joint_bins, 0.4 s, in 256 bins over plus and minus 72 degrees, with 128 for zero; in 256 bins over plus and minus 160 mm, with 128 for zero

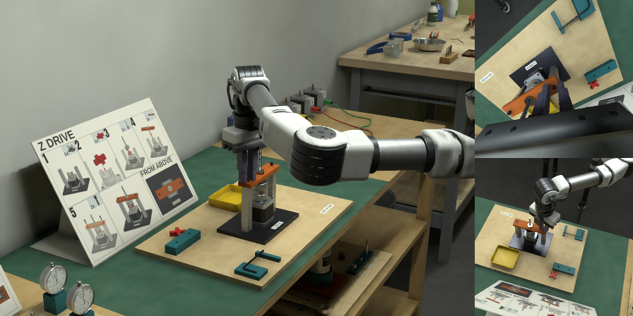R joints -52 93 82 98 86 97 154, 763 28 163, 0 -1 -100, 34 94 0, 16. Torso joints 636. Base. Camera 24 1317 761, 48 -81 -35, -86 -51 0

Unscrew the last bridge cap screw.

128 128 128 128 128 128 128 0 128 128 128 128
